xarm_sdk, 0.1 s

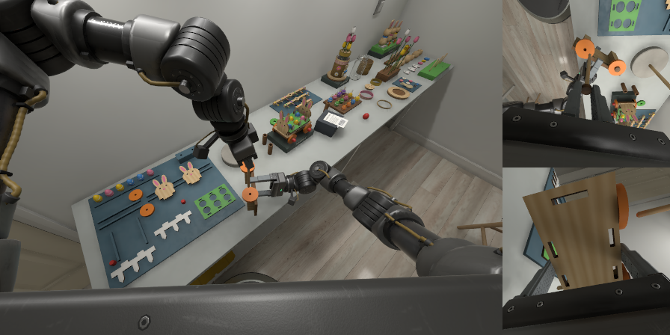R 488 -21 118, -8 100 0, -1 -1 100, 99. L 438 -4 347, 9 -23 -97, 94 35 1, 17. Base. Camera 123 -4 749, 59 -2 -81, -3 -100 0
right.set_servo_cartesian([487.5, -21.1, 118.5, 89.8, 0.7, -175.3])
right.set_gripper_position(768)
left.set_servo_cartesian([437.8, -4.0, 347.1, 179.4, 14.4, 110.0])
left.set_gripper_position(129)
base.move(0.0, 0.0, 0.0)

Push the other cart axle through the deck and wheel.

right.set_servo_cartesian([487.9, -20.5, 118.6, 89.7, 0.6, -175.3])
right.set_gripper_position(691)
left.set_servo_cartesian([429.9, -12.8, 334.0, 180.0, 14.3, 108.3])
left.set_gripper_position(67)
base.move(-0.1, 0.0, 0.0)
